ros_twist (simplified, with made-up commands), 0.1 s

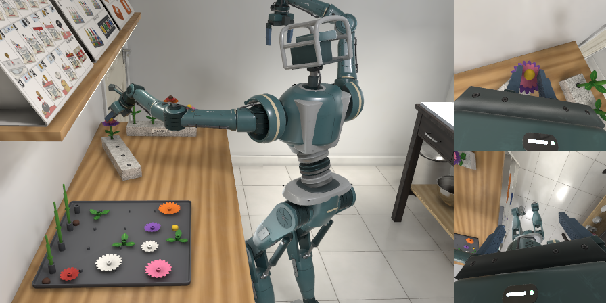R 395 -132 485, 0 0 -100, 0 -100 0, 110. L 667 576 158, 63 35 -70, 49 -87 0, 31. Base. Camera -1088 1168 899, 73 -51 -45, -56 -83 4

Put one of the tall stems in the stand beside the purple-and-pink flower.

right_twist: {linear: {x: 0.000, y: 0.000, z: 0.000}, angular: {x: 0.00, y: 0.00, z: 0.00}}
right_gripper: {position: 0.110}
left_twist: {linear: {x: -0.016, y: -0.004, z: 0.039}, angular: {x: 0.00, y: 0.00, z: 0.00}}
left_gripper: {position: 0.031}
cmd_vel: {linear: {x: 0.000, y: 0.000}, angular: {z: 0.00}}
